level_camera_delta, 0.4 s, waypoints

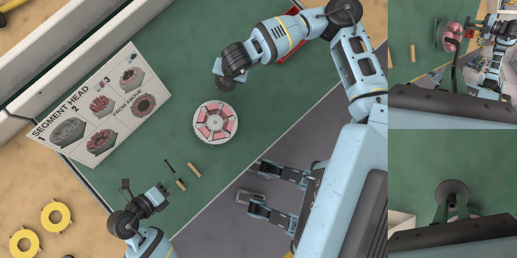R 121 930 277, -1 100 1, 95 1 -31, 19. L -51 828 -61, 65 50 57, 40 -87 30, 7. Base. Camera 1042, 0 99 10, 100 0 0

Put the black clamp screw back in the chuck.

R492458468500503500481 L500501500500500500493 B500500500
